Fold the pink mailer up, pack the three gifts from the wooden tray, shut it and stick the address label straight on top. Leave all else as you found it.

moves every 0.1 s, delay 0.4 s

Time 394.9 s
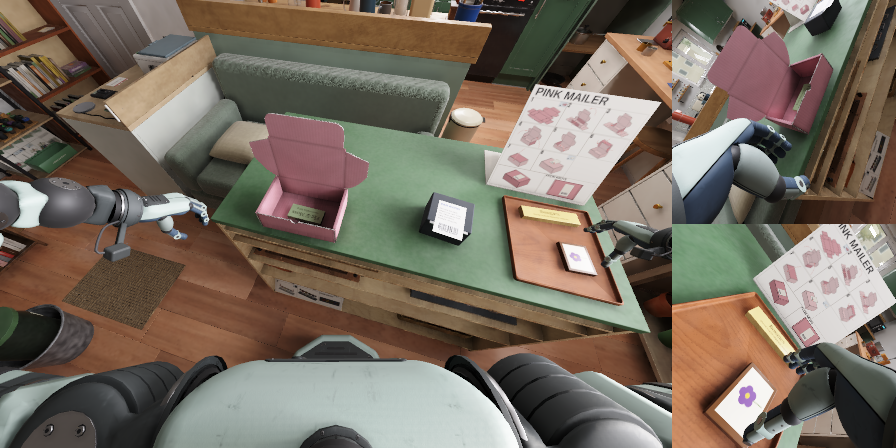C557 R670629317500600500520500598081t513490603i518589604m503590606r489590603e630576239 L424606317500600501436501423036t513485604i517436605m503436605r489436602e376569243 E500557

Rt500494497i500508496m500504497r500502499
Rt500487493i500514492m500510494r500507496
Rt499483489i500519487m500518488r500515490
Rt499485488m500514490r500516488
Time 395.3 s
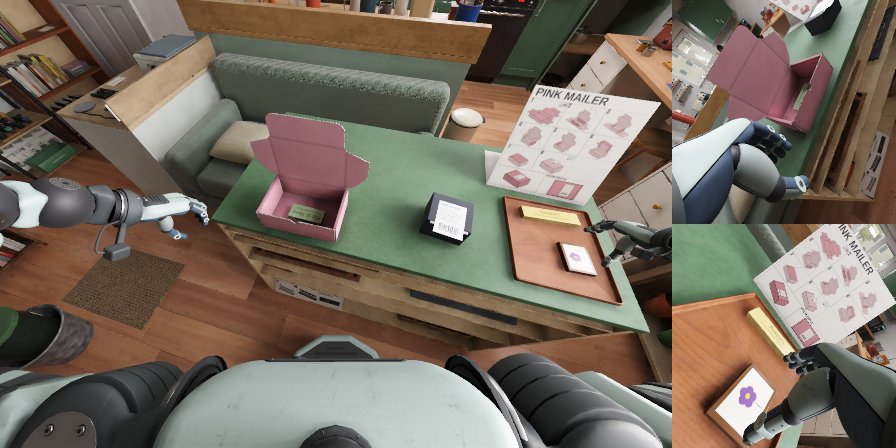C557 R670628317500600500520500598081t513489603i518589604m503590606r489590603e630576239 L424606317500600501436501423036t513485604i517436605m503436605r489436602e376569243 E500557

Ri500510491m500510492r500511491
Ri500505495m500506495r500507494
Rt501498498r500505496
Rt501499500i500499501m501500500r500501500
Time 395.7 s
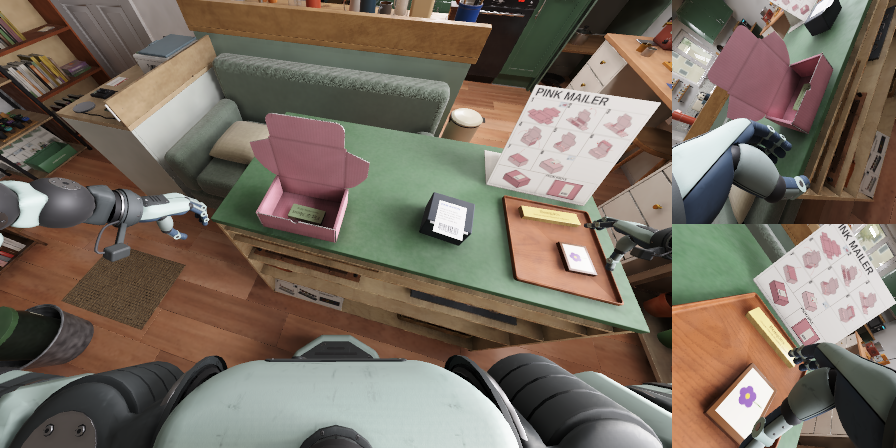C557 R670628317500600500520500598081t513475595i518603597m503602598r489600597e631576239 L424606317500600501436501423036t513485604i517436605m503436605r489436602e376569243 E500557

R498511499t501503503i500495504m501495504r500495504
R496529499t500507506m500491507r500495504
R496539499t500510508i500494504m500495504r500494504
R498536499t500507506i500495504m500495504r500495504
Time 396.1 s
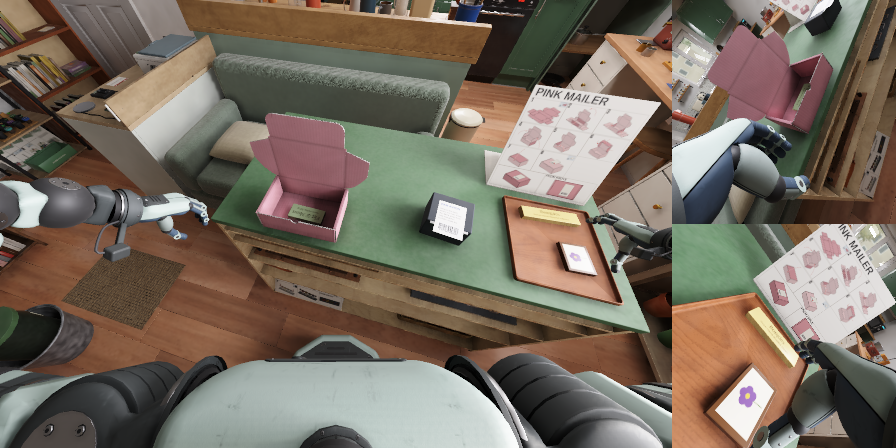C557 R670628317500600500520500598081t512469589i518609590m503610591r489610588e630576239 L424606317500600501436501423036t513485604i517436605m503436605r489436602e376569243 E500557

R499524499t500500501i500495503m500497502r500495504
Rt500498499i500497503m500497502
R499501499500500500500t500500499
Rt500503502i500499501
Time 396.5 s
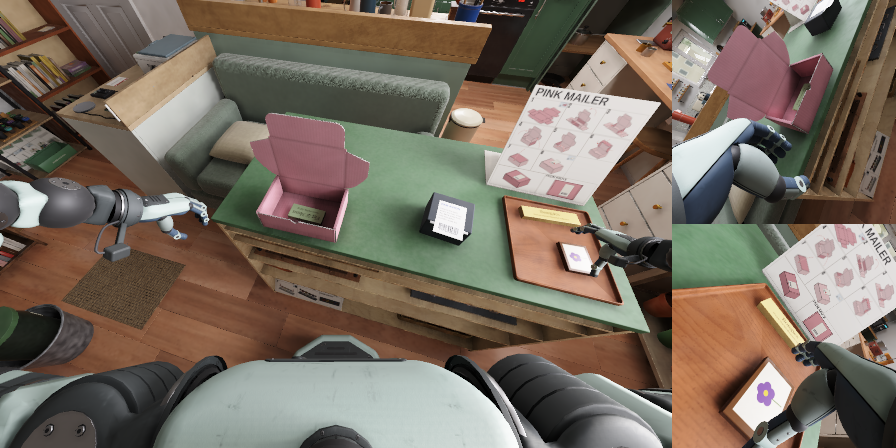C557 R669640317500600500520500598081t513476595i518604595m503603597r489604593e630577238 L424606317500600501436501423036t513485604i517436605m503436605r489436602e376569243 E500557

Rt500506503i500495502m500497502r500498501
Rt500502501i500494503r500496502
Rt500504502i500495503m500495503r500494503
Ri500497502m500495503r500495503
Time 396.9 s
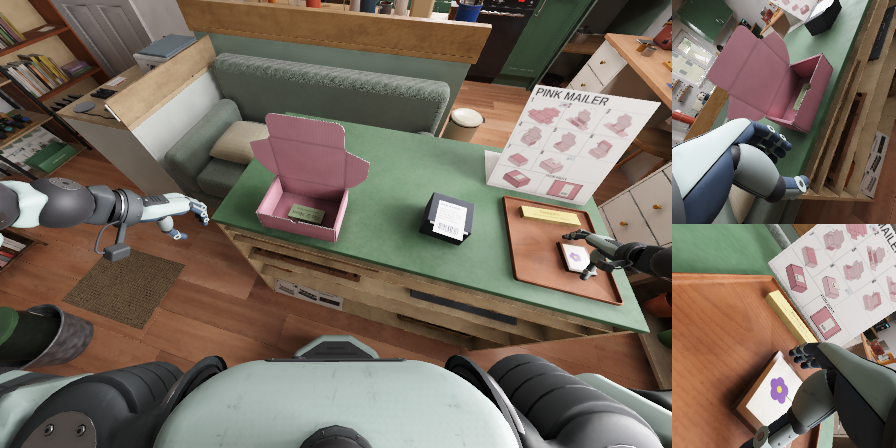C557 R669645317500600500520500598081t513477596i518600598m503600599r489600596e630578239 L424606317500600501436501423036t513485604i517436605m503436605r489436602e376569243 E500557

Rt500503502i500496503m500495503r500496503
Ri500496503m500495503r500496503
Rt500502502i500494503m500495503r500495502
Rt500503502i500493503m500495502r500494501
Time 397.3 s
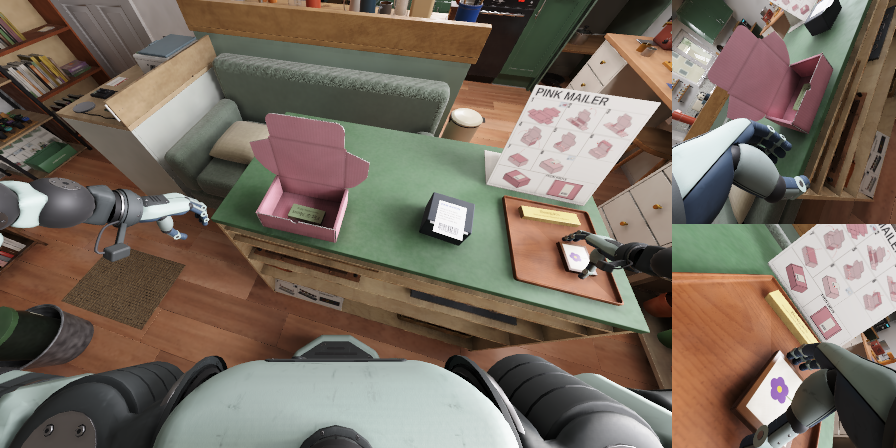C557 R669645317500600500520500598081t513481599i518595601m503596601r489596599e630578239 L424606317500600501436501423036t513485604i517436605m503436605r489436602e376569243 E500557

Rt500505502m500494501r500494501
Rt500504502i500496501m500493501r500495500
Ri500501499r500494500
Rr500495500
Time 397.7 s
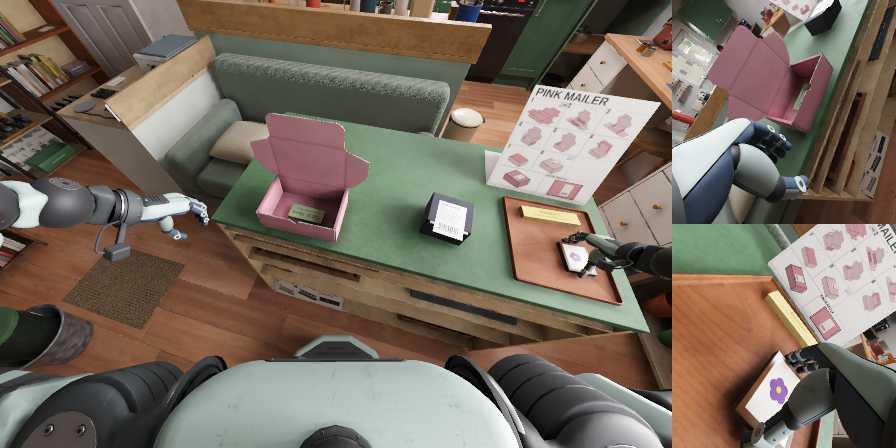C557 R669644318500600500520500598081t513484601i518590604m503593604r489591602e630578239 L424606317500600501436501423036t513485604i517436605m503436605r489436602e376569243 E500557

Rt500503501m500495500r500500501
Rm500494500r500501500
Ri500504499
Rm500494501
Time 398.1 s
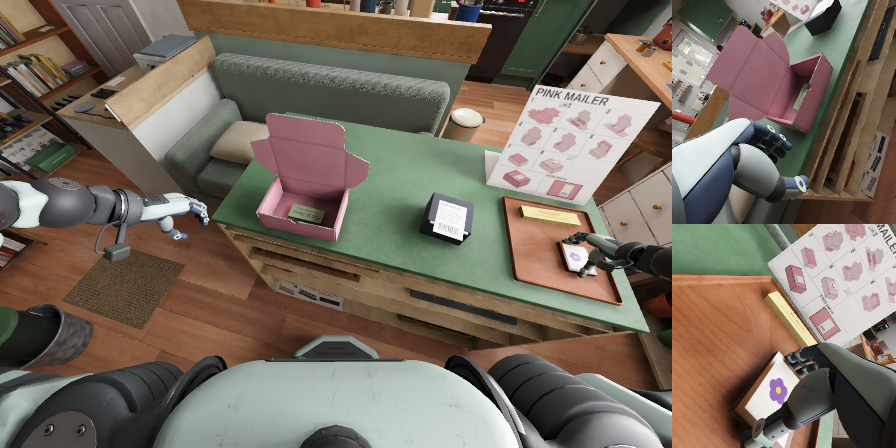C557 R669644318500600500520500598081t513484601i518587604m503589605r489585602e630578239 L424607317500600501436501423036t513485604i517436605m503436605r489436602e376569243 E500557

Rt500509503i500499500m500497501r500498501
Rt500518504i500492502m500494501r500496501
Rt500527505i500488503m500492501r500495501
Ri500490503m500490501
Rt500530504i500485504m500484500
hold
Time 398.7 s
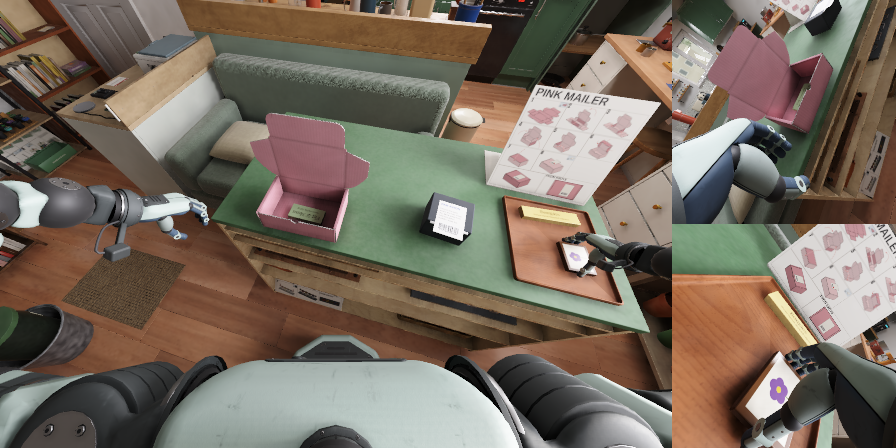C557 R669644318500600500520500598081t513486602i518591603m503586605r489586602e631578239 L424607317500600501436501423036t513485604i517436605m503436605r489436602e376569243 E500557

hold
R500498498i499487503m501486500r501495501
R500481498
R500461499
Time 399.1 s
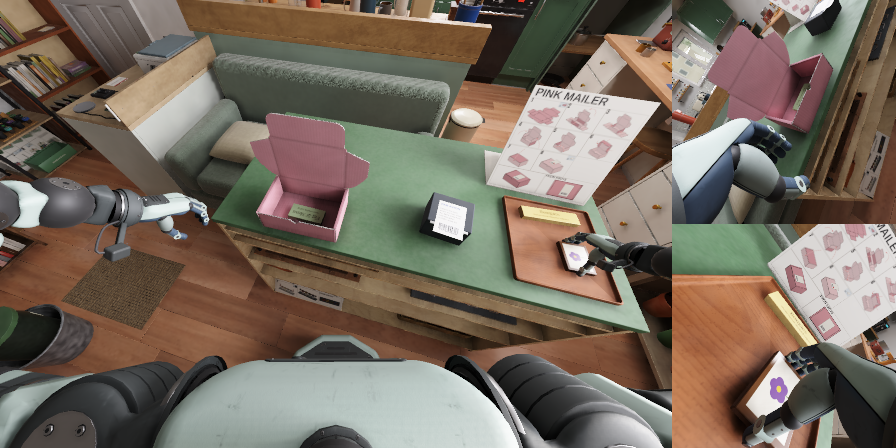C557 R669644318500600500520500598081t513488603i518587605m503586605r489586602e631578239 L424607317500600501436501423036t513485604i517436605m503436605r489436602e376569243 E500557

R499449499
R495448499500499500500
R482454500500495500500
R466463502500491500500
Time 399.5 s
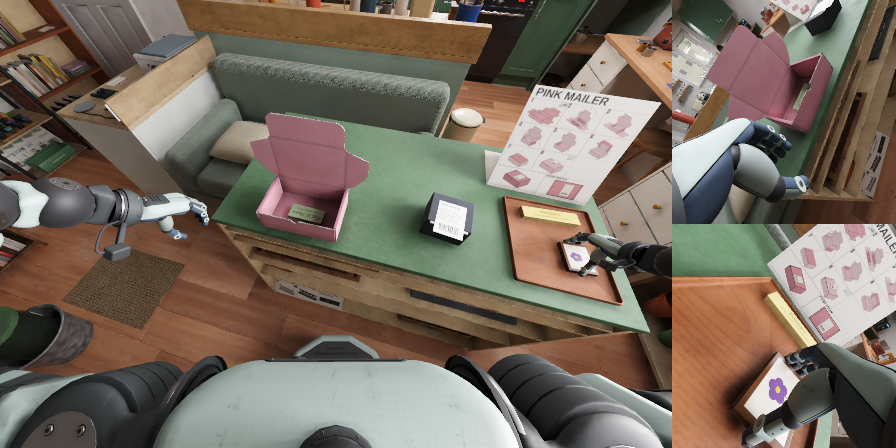C557 R669642317500600500520500598081t513487603i517587605m503585605r489585602e630577238 L424606317500600501436501423036t513485604i517436605m503436605r489436602e376569243 E500557

R450478503500487500500
R440491504500485500500
R436498504500484500500
R435500504499483500500
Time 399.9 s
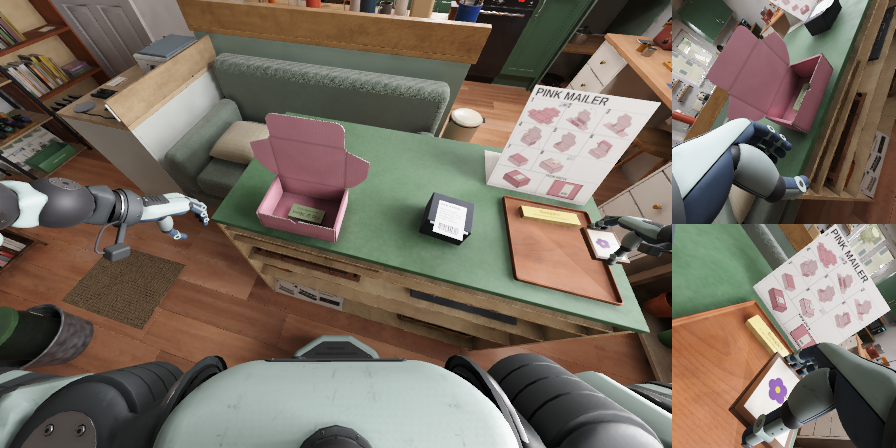C557 R667622318500600500518500598081t513487603i517587605m503585605r489585602e630575239 L424606317500600501436501423036t513485604i517436605m503436605r489436602e376569243 E500557

R434500504499482500500
R434499504500482501500
R435499504500483501500
R435499504500483501500
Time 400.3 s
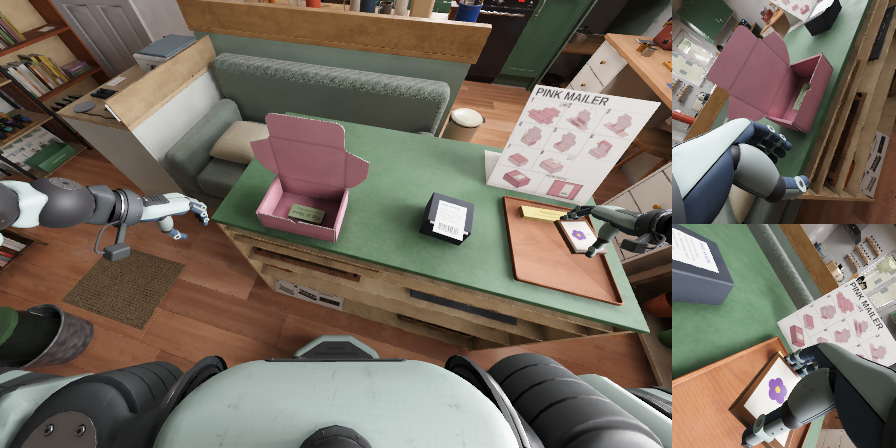C557 R644616319501600500498500600081t513487603i517587605m503585605r489585602e630578235 L424606317500600501436501423036t513485604i517436605m503436605r489436602e376569243 E500557

R435499504500483501500
R435499504500483501500
R436499504500483501500
R436499504500483500500
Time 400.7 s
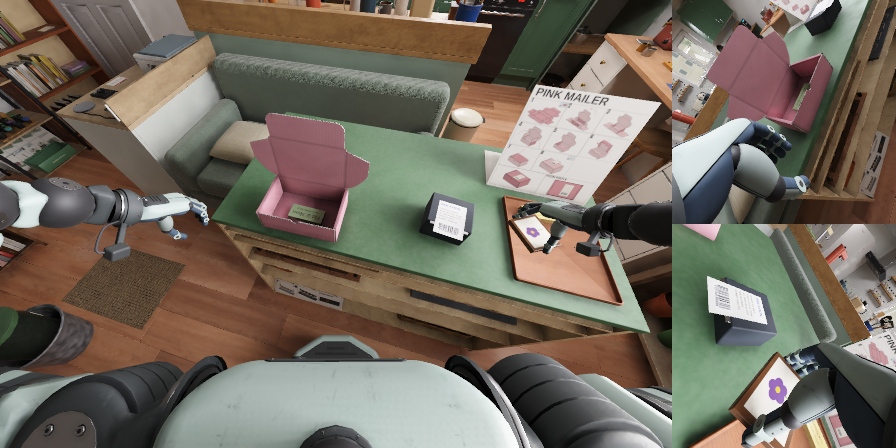C557 R617616321501600500473500596081t513487603i517587605m503585605r489585602e630578236 L424606317500600501436501423036t513485604i517436605m503436605r489436602e376569243 E500557

R436500504500483500500t499530505i500488503
R436499504500483501500
R437499504500483501500
R437499504500483500500t500528503i500488502m500490500r500497500
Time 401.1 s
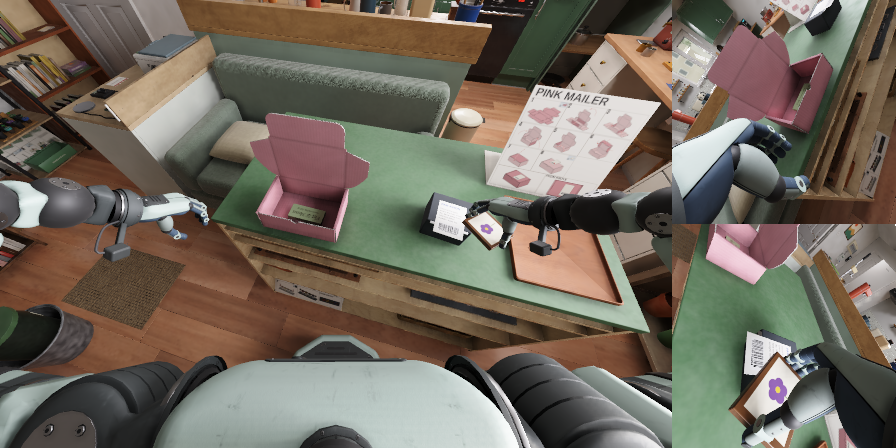C557 R590616324500600500450500587081t513487603i517587605m503585605r489585602e631572244 L424606317500600501436501423036t513485604i517436605m503436605r489436602e376569243 E500557

R436500504500484500500t501512499i500494501m500497500r500499500e476479550
R439499504500484501500t500479497i500511497r500501499
R460499503501490501500t500479497i500510497m500496500r500498499
R486499500501496501500t500484497i500508497m500495500r500497499
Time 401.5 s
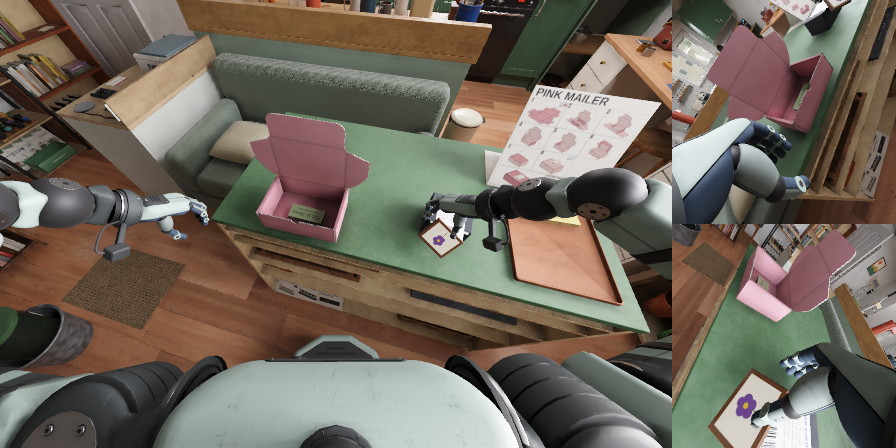C557 R564616326501600500431501572054t512509607i517577608m504574605r490582603e627561260 L424607317500600501436501423036t513485604i517436605m503436605r489436602e376569243 E500557

Rt500495498m500495500r500495500
Rt500502499i500503498m500495500r500494500
Rt500505500i500503498m500495500r500494500
Rt500506500i500503498m500495500r500495500
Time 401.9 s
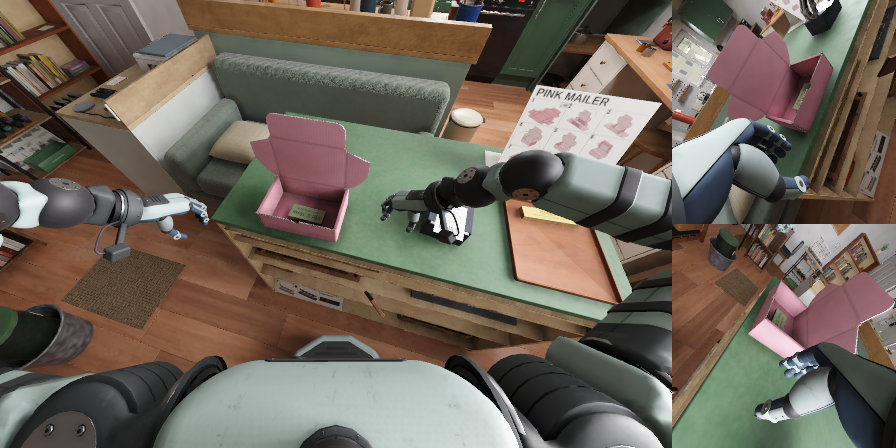C557 R540616327501600500417501556058t513504606i517579607m504571605r490581602e617553278 L424607317500600501436501423036t513485604i517436605m503436605r489436602e377569242 E500557

Rt500506500i500508498m500495500r500495500
Rt500506500m500495500r500495500
Rt500505500m500495500r500495500
Rt500505500m500495500r500495500
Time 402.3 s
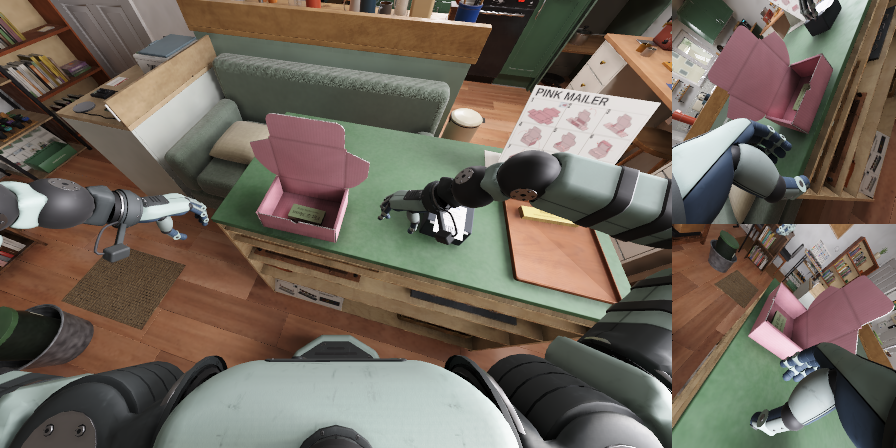C557 R540616327500600500417500556057t513502604i517579607m504565605r490574602e617554278 L424606317500600501436501423036t513485604i517436605m503436605r489436602e376569243 E500557

Rt500505500m500495500r500495500
Rt500504500m499495500r500495500
Rt500504500m499495500r500495500
Rt500504500m500495500r500495500
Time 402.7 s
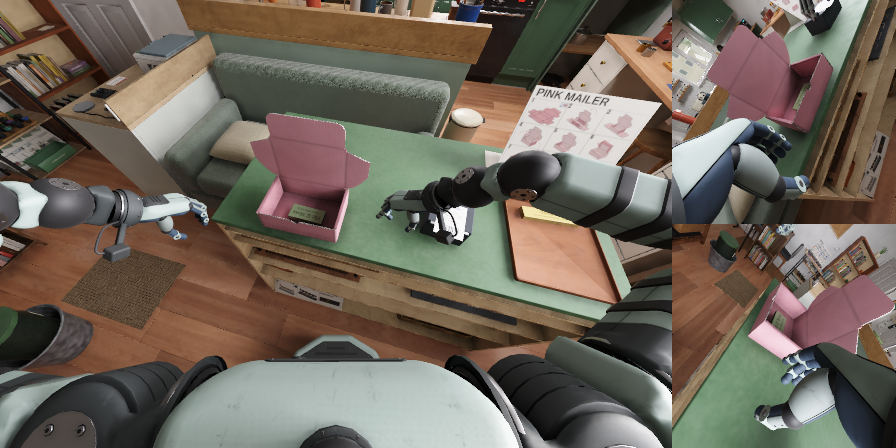C557 R540616327500600500417500556051t513509604i517586605m504559605r490568602e617554278 L424607317500600501436501423036t513485604i517436605m503436605r489436602e377569242 E500557

Rm500495500r500495500
Rt500503500m500495500r500496500
Rt499503500m500495500r500496500
Rt499504500m500495500r500496500
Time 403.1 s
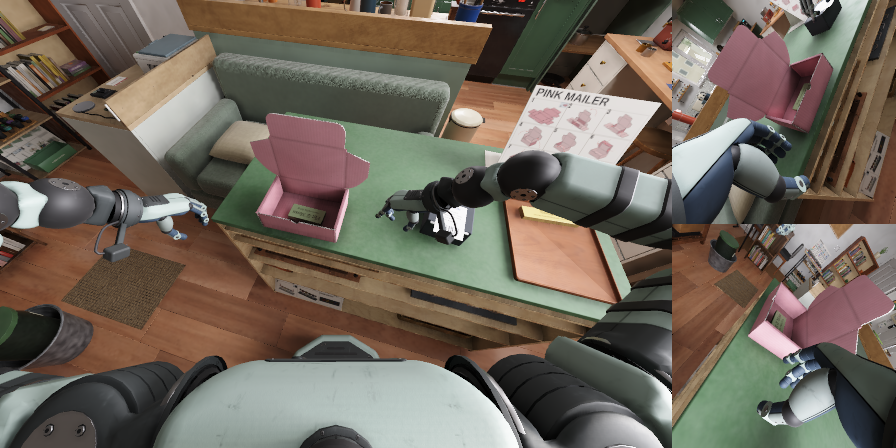C557 R540616327500600500417500556044t513514604i517587605m503553605r490562602e617554278 L424607317500600501436501423036t513485604i517436605m503436605r489436602e377569242 E500557

Rm500495500r500496500
Rt500504500r500496500
Rt500504500r500496500
Rt500504500r500496500
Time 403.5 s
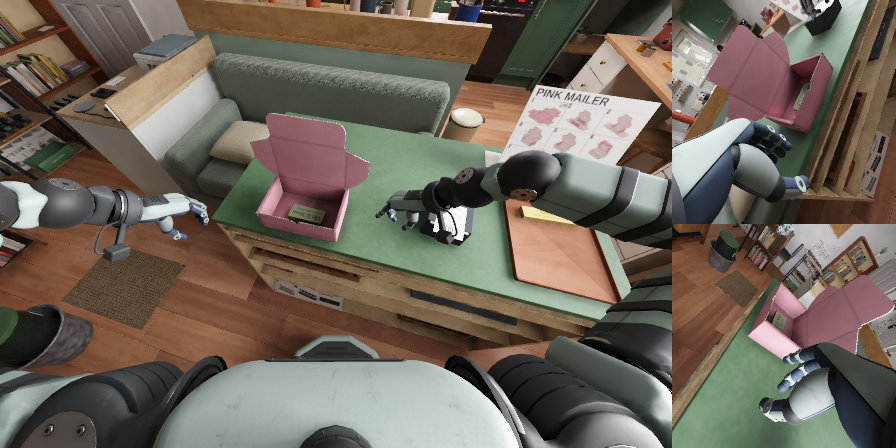C557 R540616327500600500417500556037t513517604i517587605m503547605r490557602e617554278 L424607317500600501436501423036t513485604i517436605m503436605r489436602e376569242 E500557

Rt500504500r500496500
Rt500504500r500496500
Rr500496500
Rt500504500r500496500
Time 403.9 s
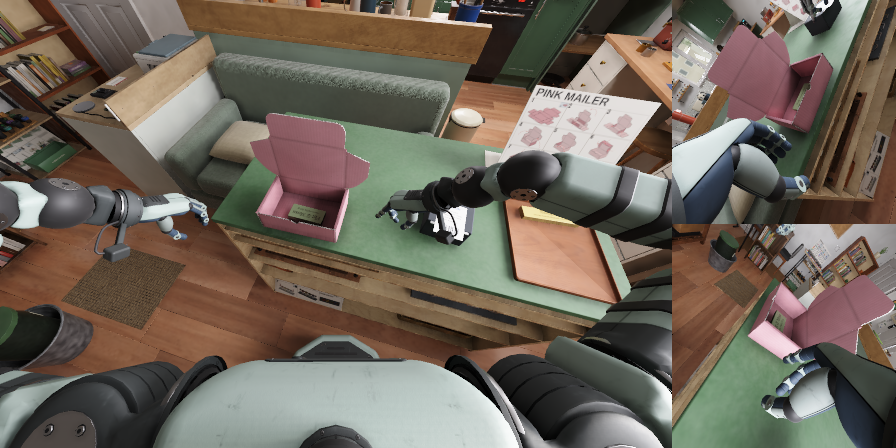C557 R540616327500600500417500556031t512521604i517587605m503542605r490552602e617554278 L424607317500600501436501423036t513485604i517436605m503436605r489436602e376569242 E500557

Rt500504500r500495500
Rt500504500
Rt500504500
Rt500504500
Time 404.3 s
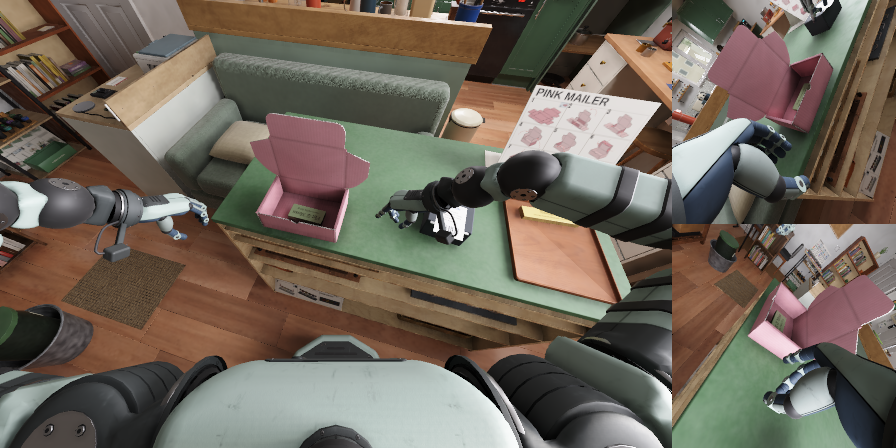C557 R540616327500600500417500556026t513526604i517587605m503542605r490548602e617554278 L424607317500600501436501423036t513485604i517436605m503436605r489436602e376569242 E500557

Rt500504500
Rt500504500
Rt500504500
Rt500504498i500497501m500498499r499512501
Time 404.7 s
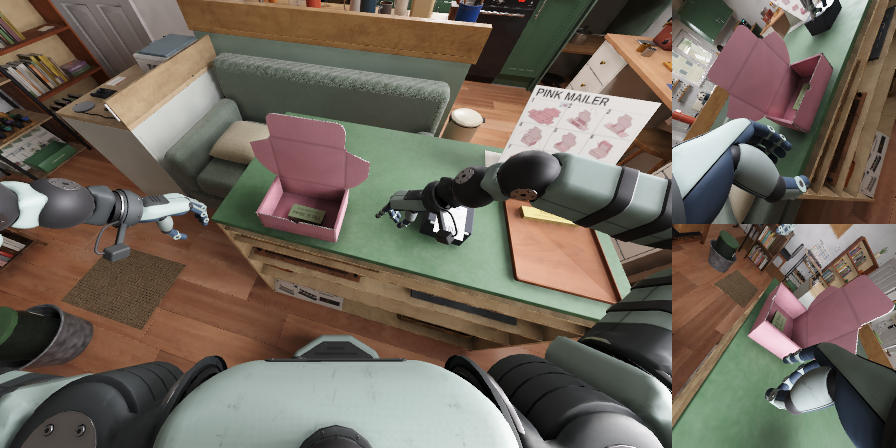C557 R540616327500600500417500556022t513530605i517587605m503542605r490543602e617554278 L424607317500600501436501423036t513485604i517436605m503436605r489436602e376569242 E500557

Rt499500500i501500500m500499500r499513500
Rt500502500i500497500m501500500r500498500
Ri500497500m501500500r500494500
Rt500502500i500498500r500494500
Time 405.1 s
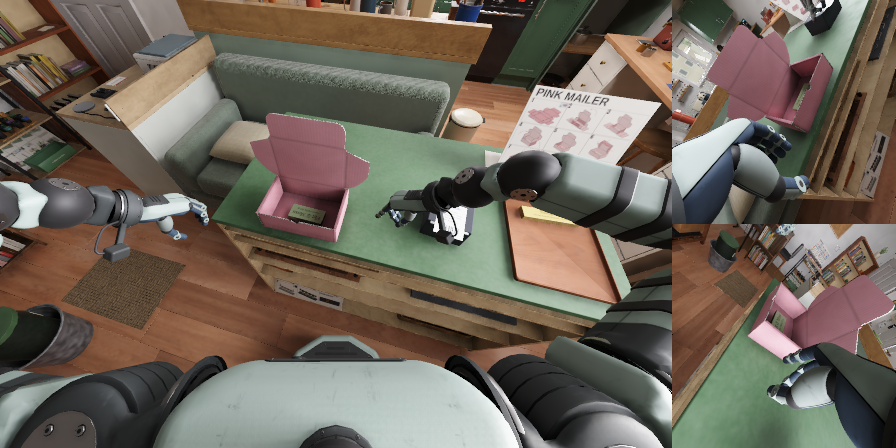C557 R540616327500600500417500556018t513534605i517587605m503542605r490543602e617554278 L424607317500600501436501423036t513485604i517436605m503436605r489436602e376569242 E500557

Ri500501499r500496499
Rm499499500r500497499
hold
Rt500508497m500497498r500515500
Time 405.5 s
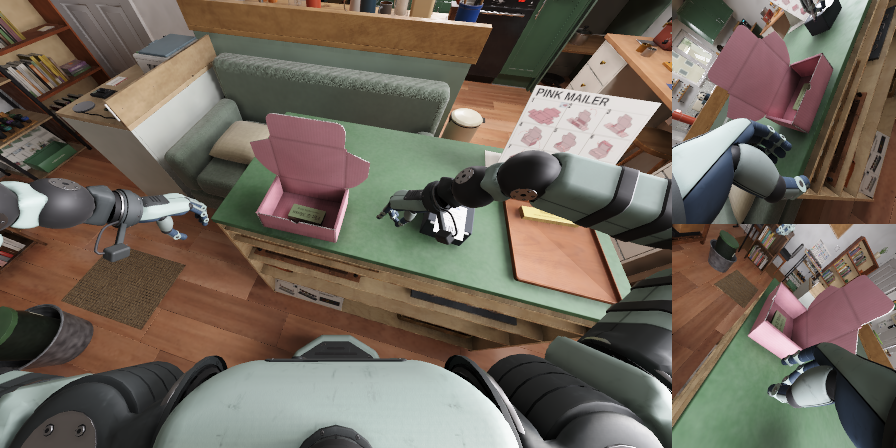C557 R540616327500600500417500556014t513536605i517582606m504542606r489547603e617554278 L424607317500600501436501423036t513485604i517436605m503436605r489436602e376569242 E500557

Rt499500500i500508498m500500499r500514501
Ri500504498r500497500
Rt499498501i500502499r501495500
Rm500499500r501494499
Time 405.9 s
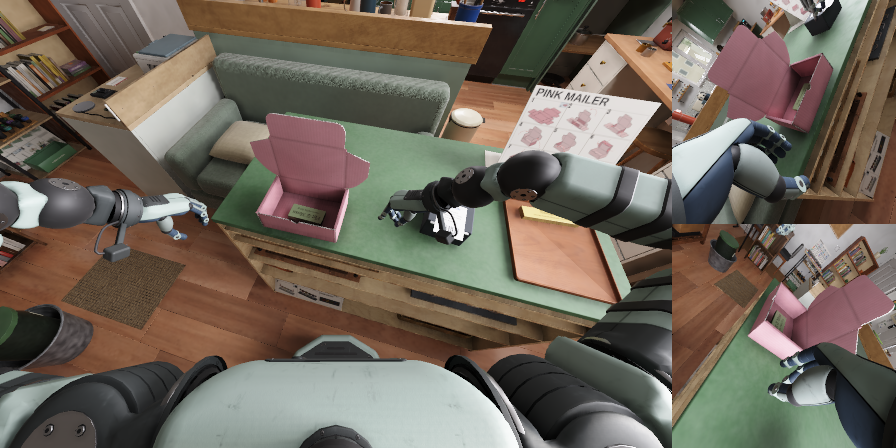C557 R540616327500600500417500556012t513536605i517579607m503542606r489543602e617554278 L424607317500600501436501423036t513485604i517436605m503436605r489436602e376569242 E500557

Ri500496500r501496499
Rr500495500
hold
Ri500497500
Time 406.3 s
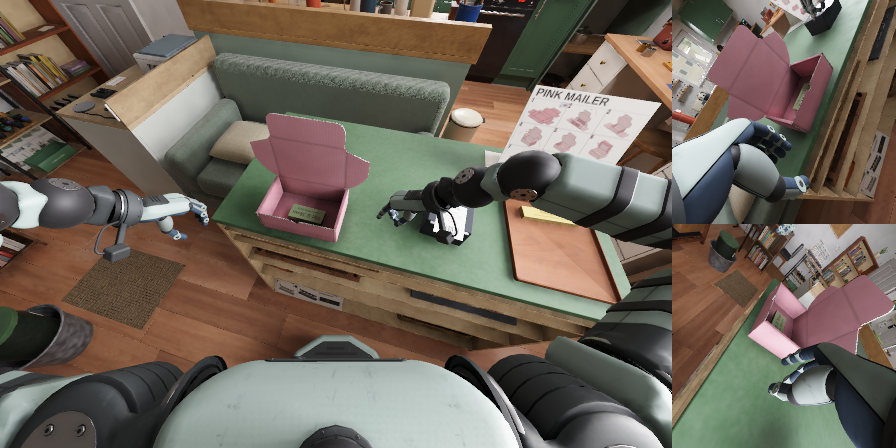C557 R540616327500600500417500556013t513537605i517583606m503542605r489548603e617554278 L424607317500600501436501423036t513485604i517436605m503436605r489436602e376569242 E500557

Ri500497500
Ri500497500
Ri500497500
Ri500497500
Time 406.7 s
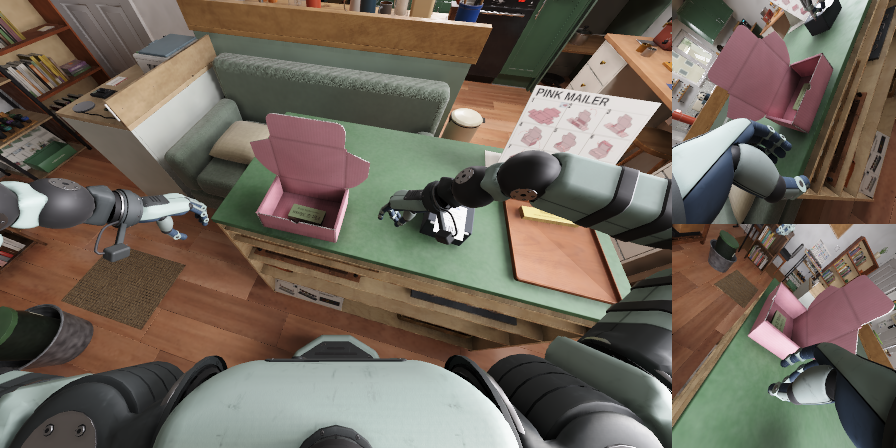C557 R540616327500600500417500556011t513537605i517579606m503542606r490543602e617554278 L424607317500600501436501423036t513485604i517436605m503436605r489436602e376569242 E500557

hold
Ri501497500
R510493494500503500500t500488500i501480500m500512500r500513501
R528482487500509500500i500484500m499517502r500511500
R544476481500513500500t500483500i500491500m500517500r500515500
R552477478500514500500t500485499i500504499m500511499r500513499
R554484479500514500500t500485499i500509499m501511498r500515500
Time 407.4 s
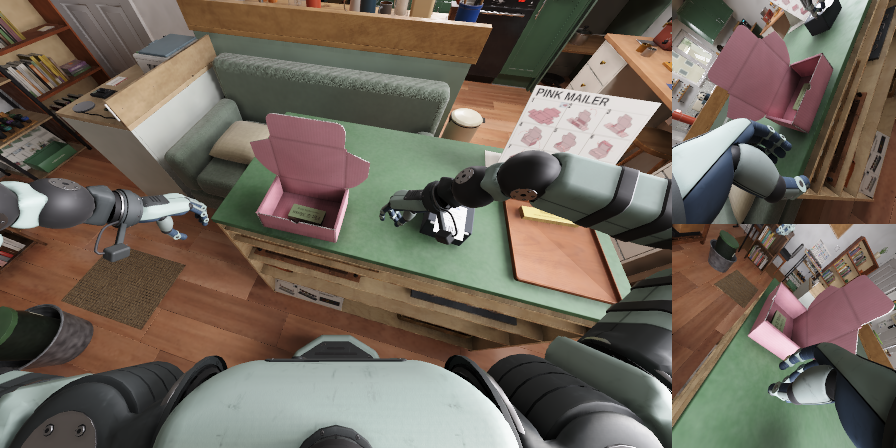C557 R540616327500600500417500556009t513537605i517573606m503542606r490542602e617554278 L424607317500600501436501423036t513485604i517436605m503436605r489436602e376569242 E500557

R555492482500514500500t500486499i500511499m500512499r500513500
R556497484499514500500t500487500i500512500m500513500r500512500
R556499484499514499500t500488500i500512500m500512500r500512500
R552500484500513499500t500488500i500512500m500512500r500512500
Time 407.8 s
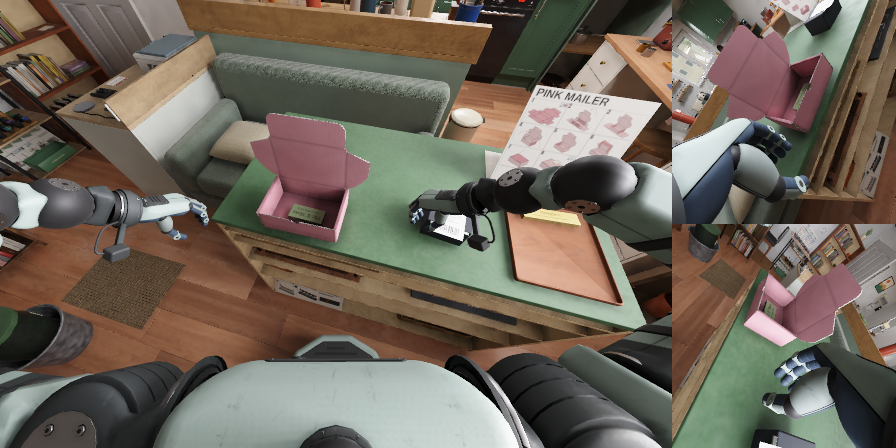C557 R555608321500600500427500568026t513521605i518560606m503559606r489558602e626557262 L424607317500600501436501423036t513485604i517436605m503436605r489436602e376569242 E500557

R545500485500511499500t500488500i500508500m500512500r500512500
R540500487500509500500t500488499i500511499m500512500r500511500e500514479
R542499488500510500500t500491499m500509500e499505476
R549500486499512499500i500506499r500505499e497499469
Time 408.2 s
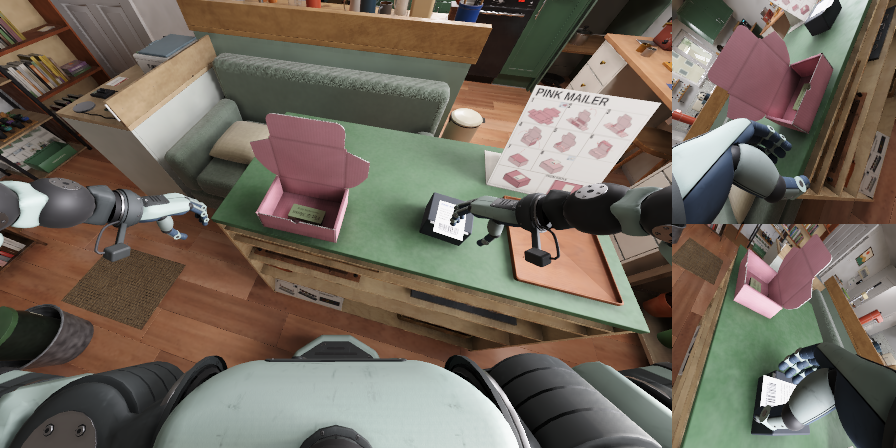C557 R578606314499600500442500581056t513505604i518574605m503573605r489574602e631570244 L424607317500600501436501423036t513485604i517436605m503436605r489436602e376569243 E500557

R542499487500510499500e497497474
R522499492500505499500
Rr500501500
hold
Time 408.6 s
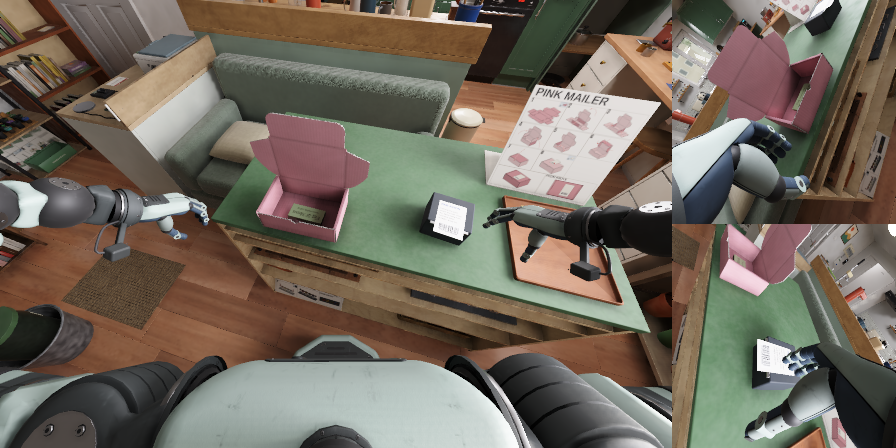C557 R597606309499600500455499589081t512491604i518587605m503588605r489587603e630578233 L424606317500600501436501423036t513485604i517436605m503436605r489436602e376569243 E500557

hold
hold
hold
Re500495497
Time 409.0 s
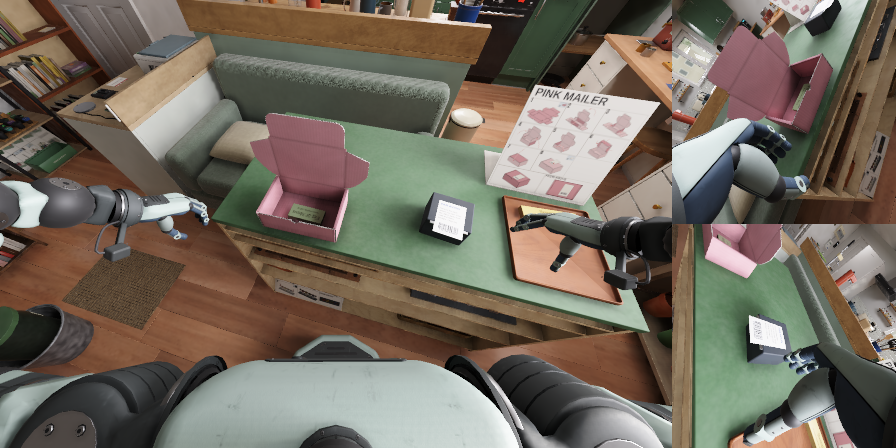C557 R608606306500600500463500593081t513489603i518589604m503590605r489590602e629577227 L424606317500600501436501423036t513485604i517436605m503436605r489436602e376569243 E500557

Re499490493
R500500499500500501500e499489492
R500500499e499489492
Re499488492
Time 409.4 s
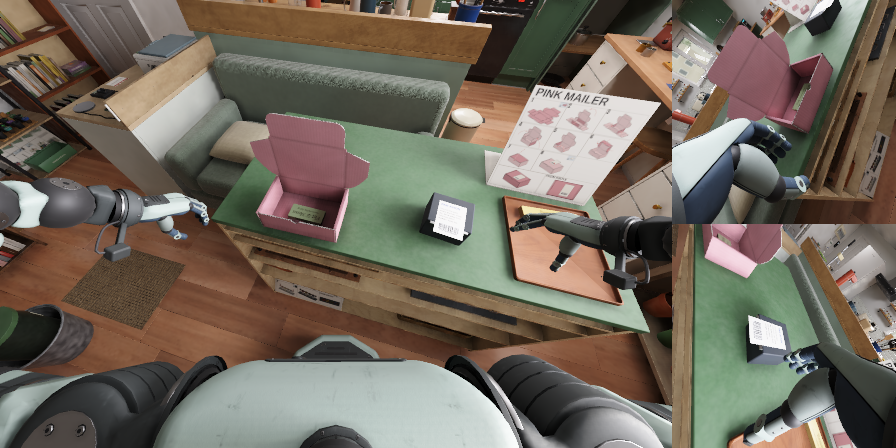C557 R608606306500600500463500593081t513489603i518589604m503590605r489590602e630577227 L424607317500600501436501423036t513485604i517436605m503436605r489436602e376569243 E500557

Re497484492
Re497484493
Re497484493
Re497483492
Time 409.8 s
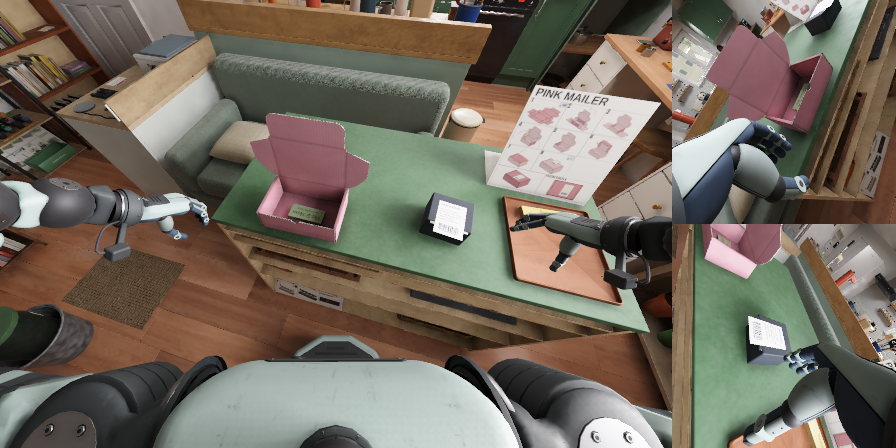C557 R608606306500600500463500593081t513489603i518589604m503590605r489590602e629573224 L424607317500600501436501423036t513485604i517436605m503436605r489436602e376569243 E500557

Re496482493
Re495479493
Re495480493
Re494478494
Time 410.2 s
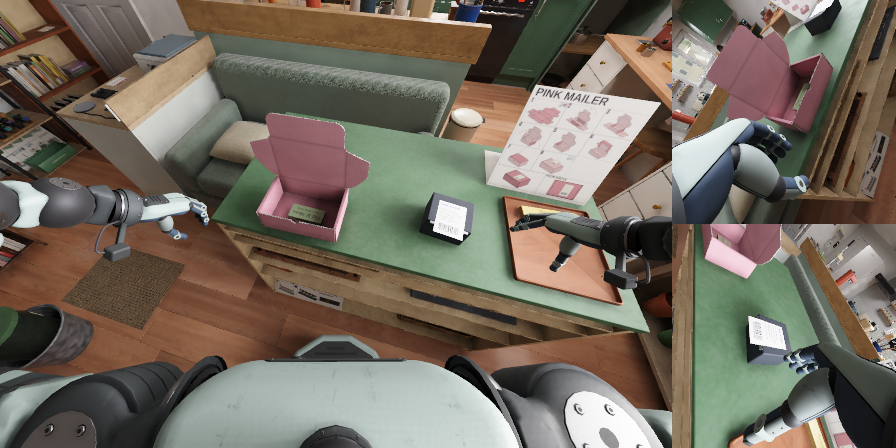C557 R608605306500600500463500593081t513489603i518589604m503590605r489590602e628567221 L424606317500600501436501423036t513485604i517436605m503436605r489436602e376569243 E500557

Re493477495
R500500499500501500500e492475496
Re491474497
Re490474498
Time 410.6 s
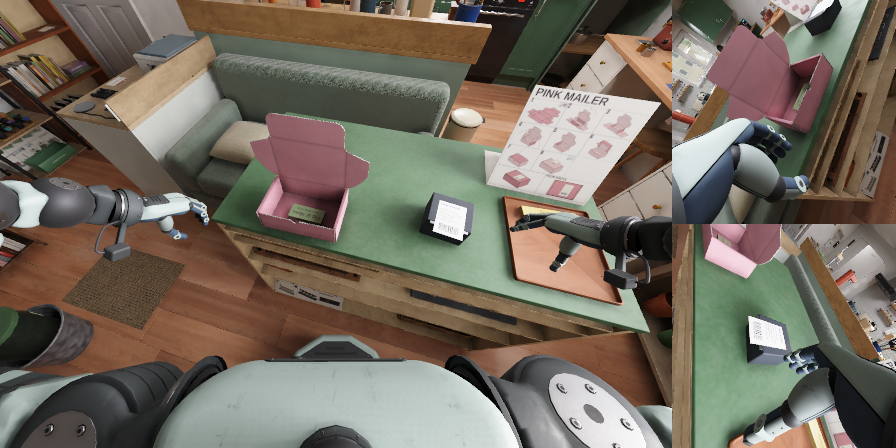C557 R608606306500600500463500593081t513489603i518589604m503590605r489590602e626558218 L424607317500600501436501423036t513485604i517436605m503436605r489436602e376569243 E500557

Re488472500
Re487472501
Re487473503
Re486473504
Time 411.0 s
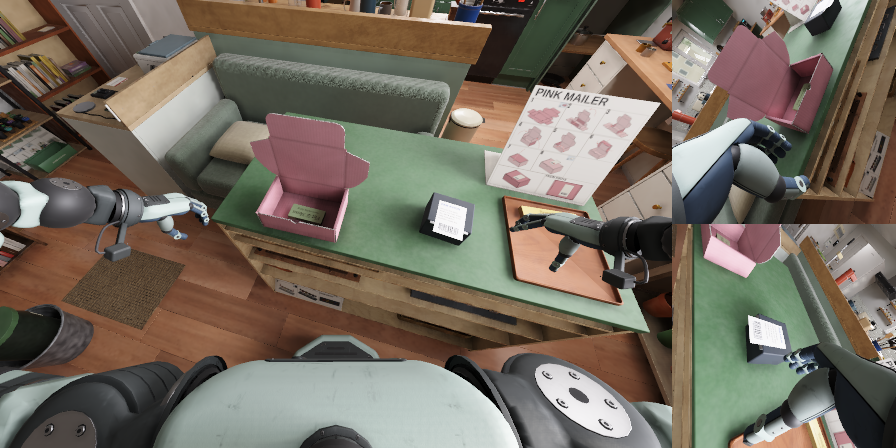C557 R608606306500600500464500593081t513489603i518589604m503590605r489590602e623548217 L424607317500600501436501423036t513485604i517436605m503436605r489436602e376569243 E500557

Re485473507
R502500497500497500500e487477509
R505503495499486497500e494486512
R509505494498476495500e500493515
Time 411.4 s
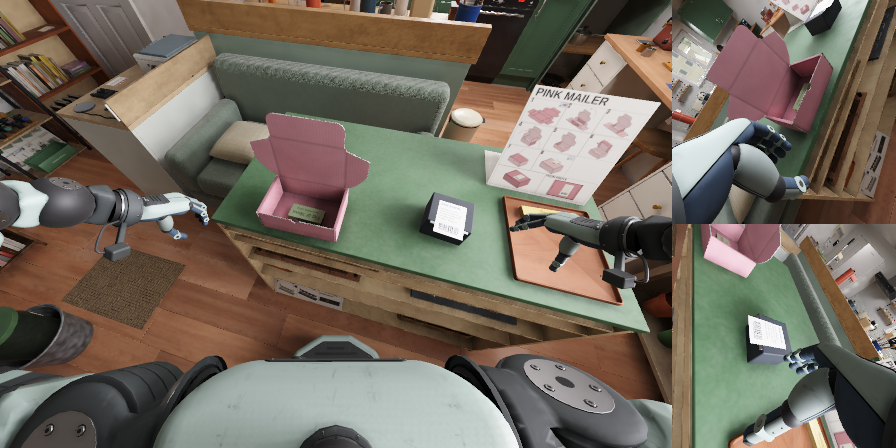C557 R608606306500600500464500593081t513489603i518589604m503590605r489590602e618537217 L424606317500600501436501423036t513485604i517436605m503436605r489436602e376569243 E500557

R510506493498472495500e502496518
R511506493497472495500
R510505493497472494500
R510505492497471494500
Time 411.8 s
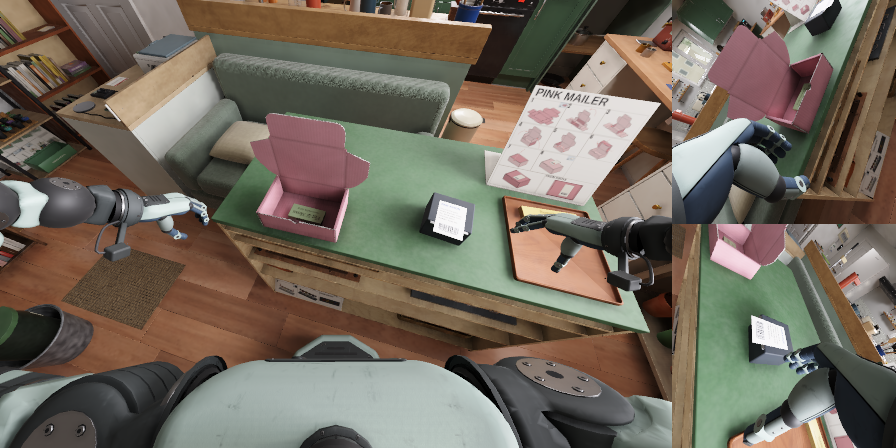C557 R609606305502600499456502590081t513489603i518589604m503590605r489590602e613528221 L424607317500600501436501423036t513485604i517436605m503436605r489436602e377569243 E500557

R510505492498471494500
R510505492498472494500
R510505492497472494500
R510506492497472493500
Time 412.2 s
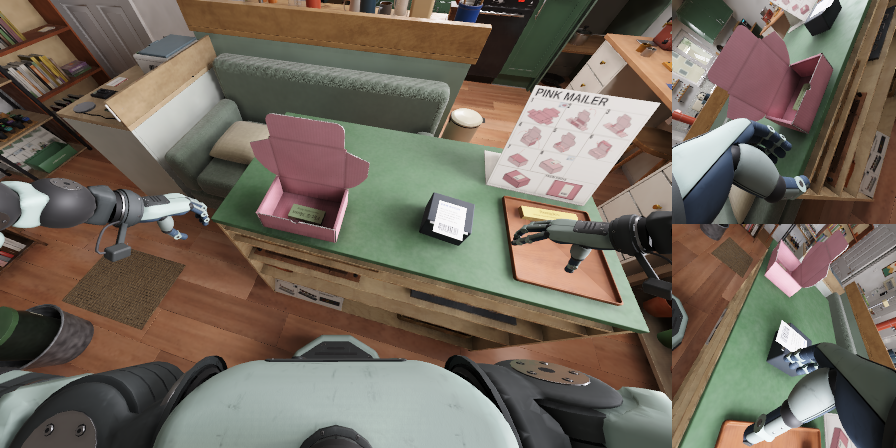C557 R613609303511599497425510565081t513489603i518589604m503590605r489590602e613525229 L424607317500600501436501423036t513485604i517436605m503436605r489436602e376569243 E500557

R510506493497471493500
R510506492497471494500
R510505492497472494500
R509504493498475495500
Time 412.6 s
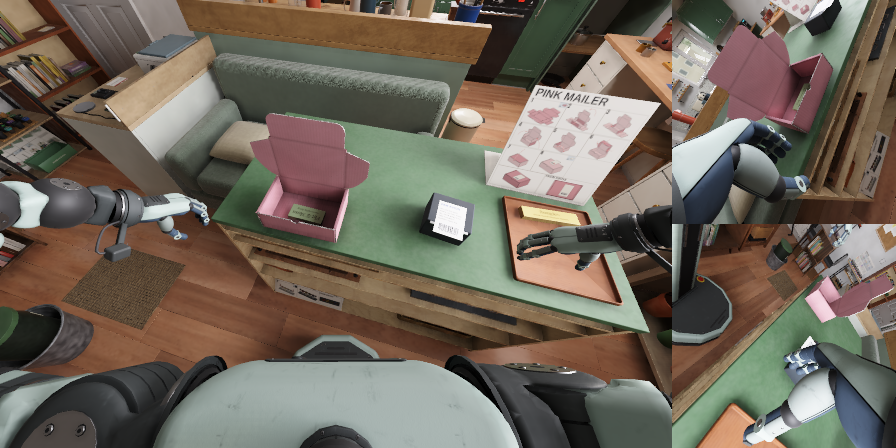C557 R618611300520598500406519529081t513489603i518589604m503590605r489590602e610521240 L424607317500600501436501423036t513485604i517436605m503436605r489436602e376569243 E500557

R505502495499485497500
R502501497
hold
hold
